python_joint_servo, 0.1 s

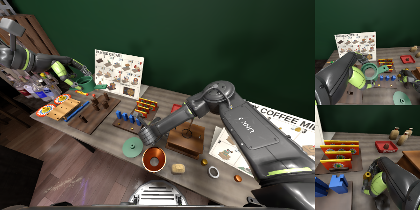R joints 88 0 -124 103 -139 87 -4, 457 38 3, 36 33 -87, 68 -73 1, 13, tips 18 26 107, 18 64 108, 6 44 68, -10 41 60, -21 40 54. L joints 110 80 -85 111 104 -66 42, 449 291 322, -1 -49 -87, -100 2 0, 52, tips 15 -12 124, 24 -80 125, 6 -80 125, -10 -43 56, -22 -42 51. Torso joints 370. Base. Head 0 47. Camera 102 3 559, 69 0 -73, 0 -100 0
right.servo_j([1.531, -0.003, -2.156, 1.794, -2.430, 1.520, -0.069])
right.gripper.move(0.013)
right.move_thumb(0.018, 0.026, 0.107)
right.move_index(0.018, 0.064, 0.108)
right.move_middle(0.006, 0.044, 0.068)
right.move_ring(-0.010, 0.041, 0.060)
right.move_little(-0.021, 0.040, 0.054)
left.servo_j([1.914, 1.405, -1.479, 1.930, 1.809, -1.149, 0.725])
left.gripper.move(0.052)
left.move_thumb(0.015, -0.012, 0.124)
left.move_index(0.024, -0.080, 0.125)
left.move_middle(0.006, -0.080, 0.125)
left.move_ring(-0.010, -0.043, 0.056)
left.move_little(-0.022, -0.042, 0.051)
torso.move(0.370)
base.move(0.000, 0.000, 0.000)
head.move(0.004, 0.813)

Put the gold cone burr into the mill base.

right.servo_j([1.557, 0.006, -2.137, 1.820, -2.409, 1.532, -0.077])
right.gripper.move(0.000)
right.move_thumb(0.018, 0.036, 0.102)
right.move_index(0.020, 0.052, 0.103)
right.move_middle(0.006, 0.044, 0.065)
right.move_ring(-0.010, 0.041, 0.058)
right.move_little(-0.021, 0.040, 0.053)
left.servo_j([1.916, 1.405, -1.478, 1.930, 1.810, -1.151, 0.725])
left.gripper.move(0.037)
left.move_thumb(0.018, -0.041, 0.118)
left.move_index(0.023, -0.064, 0.123)
left.move_middle(0.006, -0.067, 0.123)
left.move_little(-0.021, -0.042, 0.051)
